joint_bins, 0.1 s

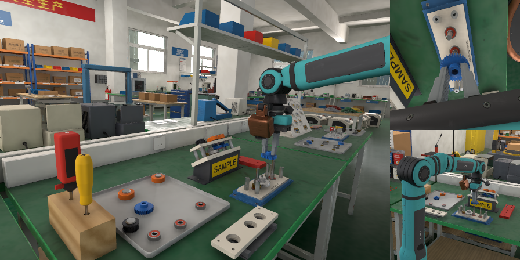R joints 30 -4 106 0 77 -100, 540 -280 135, 0 0 -100, -94 34 0, 21. Camera 500 513 340, 36 -91 -19, -93 -37 4

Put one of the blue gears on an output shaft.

128 128 129 128 127 123 0
